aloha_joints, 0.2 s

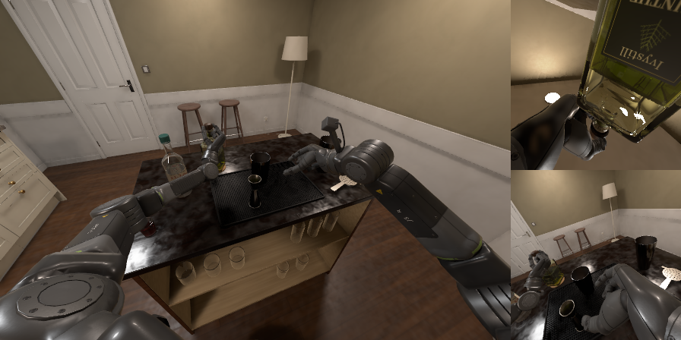R joints 70 15 -57 96 -128 61 -97, 511 128 232, -8 76 -64, 99 11 0, 40, tips 15 9 124, 15 85 125, 6 44 74, -10 40 66, -21 39 59. L joints 46 52 -52 69 101 47 -155, 640 537 232, 36 71 61, -88 47 -2, 18, tips 14 -23 124, 15 -68 125, 7 -45 63, -10 -43 56, -22 -42 51. Torso joints 382. Camera 72 40 539, 72 34 -60, 43 -90 0
[0.810, 0.911, -0.907, 1.209, 1.770, 0.816, -2.709, 0.19, 0.014, -0.023, 0.124, 0.015, -0.068, 0.125, 0.007, -0.045, 0.063, -0.010, -0.043, 0.056, -0.022, -0.042, 0.051, 1.215, 0.264, -0.997, 1.681, -2.227, 1.070, -1.700, 0.42, 0.015, 0.009, 0.124, 0.015, 0.085, 0.125, 0.006, 0.044, 0.074, -0.010, 0.040, 0.066, -0.021, 0.039, 0.059, 0.382]

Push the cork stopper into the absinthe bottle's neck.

[0.804, 0.907, -0.910, 1.199, 1.758, 0.823, -2.694, 0.03, 0.016, -0.051, 0.115, 0.020, -0.040, 0.115, 0.007, -0.045, 0.062, -0.011, -0.042, 0.056, -0.021, -0.041, 0.051, 1.216, 0.264, -0.998, 1.681, -2.228, 1.070, -1.700, 0.42, 0.015, 0.009, 0.124, 0.015, 0.085, 0.125, 0.006, 0.044, 0.074, -0.010, 0.040, 0.066, -0.021, 0.039, 0.059, 0.382]
